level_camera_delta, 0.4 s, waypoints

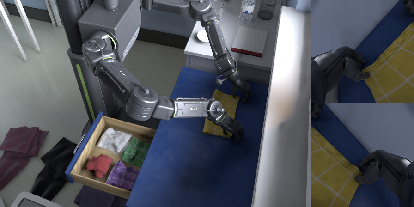R 292 1091 731, 5 100 -1, 98 -5 -18, 29, tips 13 18 104, 18 60 106, 4 61 105, -11 60 102, -23 62 92. L 362 1091 931, 4 100 -2, -89 5 45, 29, tips 13 -18 104, 18 -60 106, 4 -60 106, -10 -61 102, -23 -62 91. Base. Camera 1217, -2 77 64, 100 3 0

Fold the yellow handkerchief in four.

R510498496500500500501t500500500i500500500m500500500r500500500l499500500 L510498498500500500499t500500500i500500500m500499499r500500499l500500500 B500500500
